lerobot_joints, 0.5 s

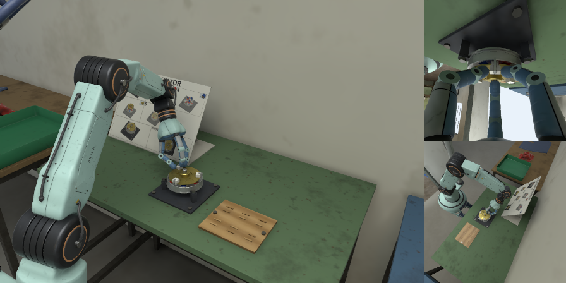R joints -12 22 86 -28 89 82, 428 -23 923, -33 -51 -79, 53 -80 29, 21, tips 0 -20 145, 16 10 147, -15 8 145. Torso joints 126. Base. Camera -375 -585 1523, 78 43 -47, 49 -87 2
{"j1.pos": -11.8, "j2.pos": 21.8, "j3.pos": 86.4, "j4.pos": -27.7, "j5.pos": 89.1, "j6.pos": 81.7, "grip.pos": 15, "thumb_x.pos": 0.0, "thumb_y.pos": -20.2, "thumb_z.pos": 145.3, "index_x.pos": 15.6, "index_y.pos": 9.9, "index_z.pos": 146.7, "middle_x.pos": -14.5, "middle_y.pos": 8.0, "middle_z.pos": 144.8, "t1.pos": 125.5, "forward.pos": 0.0, "left.pos": 0.0, "turn_left.pos": 0.0}

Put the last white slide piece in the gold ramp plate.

{"j1.pos": -11.2, "j2.pos": 14.4, "j3.pos": 90.8, "j4.pos": -26.3, "j5.pos": 85.4, "j6.pos": 80.7, "grip.pos": 46, "thumb_x.pos": 0.0, "thumb_y.pos": -46.1, "thumb_z.pos": 146.7, "index_x.pos": 39.1, "index_y.pos": 22.8, "index_z.pos": 146.7, "middle_x.pos": -38.0, "middle_y.pos": 21.9, "middle_z.pos": 146.9, "t1.pos": 125.5, "forward.pos": 0.0, "left.pos": 0.1, "turn_left.pos": 0.0}
